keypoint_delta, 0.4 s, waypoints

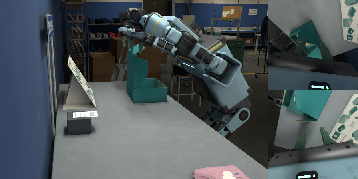R -52 187 2010, 4 97 -22, -64 -15 -75, 45. L 12 186 1681, -4 98 19, -87 -13 48, 45. Base. Camera 515, 0 24 97, 100 0 0

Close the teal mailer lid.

R493503490502500506503503504 L498500501500500499501500501 B500500500
